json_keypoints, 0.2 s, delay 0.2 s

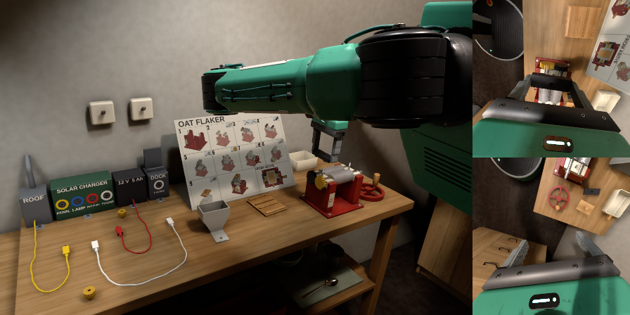R 579 -306 1193, 0 0 -100, 77 64 0, 100. L 535 18 1053, 0 0 -100, 99 12 0, 79. Base. Camera -281 598 1447, 86 -31 -40, -32 -95 3
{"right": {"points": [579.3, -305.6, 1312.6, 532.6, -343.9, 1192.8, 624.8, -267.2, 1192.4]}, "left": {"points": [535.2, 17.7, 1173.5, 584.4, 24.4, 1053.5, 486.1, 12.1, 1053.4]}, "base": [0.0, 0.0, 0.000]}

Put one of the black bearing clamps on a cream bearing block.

{"right": {"points": [579.0, -305.6, 1312.7, 532.4, -343.8, 1192.8, 624.6, -267.1, 1192.5]}, "left": {"points": [545.7, 3.5, 1166.9, 590.1, 11.2, 1047.1, 502.2, -3.5, 1046.7]}}
